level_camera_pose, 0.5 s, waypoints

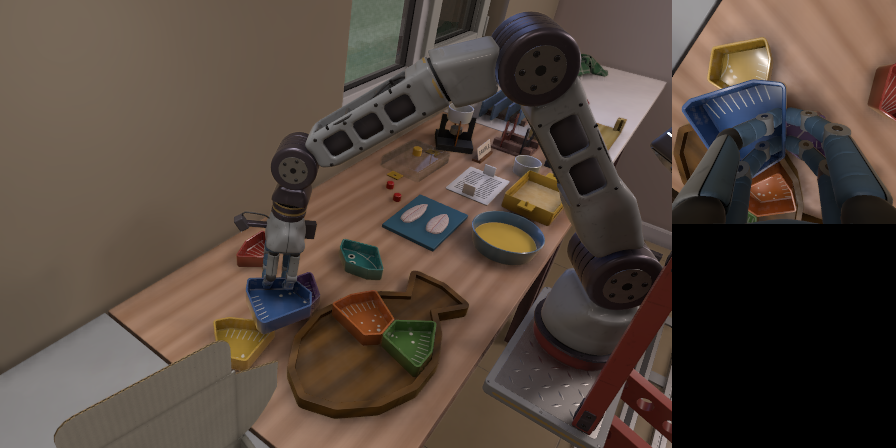R -57 650 719, -11 99 -6, -16 4 99, 0, tips 18 -6 146, 18 7 146, -18 6 146, -18 -7 146. Base. Camera 752, 5 58 81, 100 -8 0
R486663430489599494484504599000t500500500i500500500m500500500r500500500 B500500500

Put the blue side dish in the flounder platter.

R501663412497599488421505561000t500530479i500458466m500459467r500541467 B500499500
